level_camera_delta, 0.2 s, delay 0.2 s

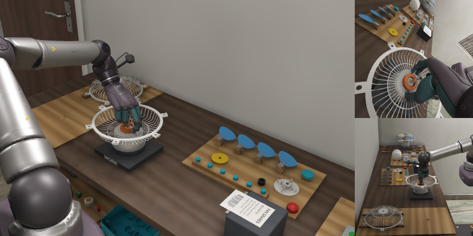R -137 641 1017, -1 100 0, 71 1 -70, 57, tips 15 11 124, 24 82 126, 6 83 125, -10 40 66, -22 39 59. Base. Camera 751, 2 52 86, 100 -3 0

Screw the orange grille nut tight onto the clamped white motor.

R500500499500390499499t500500500i500500500m500500500r500500500l500500500 B500500500
